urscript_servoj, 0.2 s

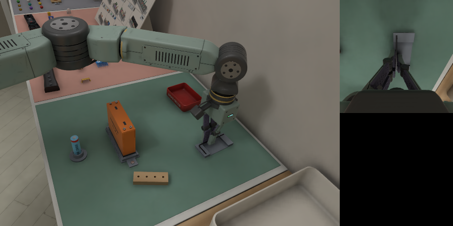R joints -22 92 90 61 88 90 137, 874 -97 23, 0 0 -100, 7 -100 0, 2. Torso joints 599. Base. Camera 499 -463 551, 40 63 -66, 88 -47 9
servoj([-0.3865, 1.5980, 1.5776, 1.0689, 1.5439, 1.5770, 2.3849])
rq_move(251)
set_torso([0.599])
set_base([0.000, 0.000, 0.0000])

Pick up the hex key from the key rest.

servoj([-0.3882, 1.6153, 1.5684, 1.0706, 1.5334, 1.5930, 2.3844])
rq_move(255)
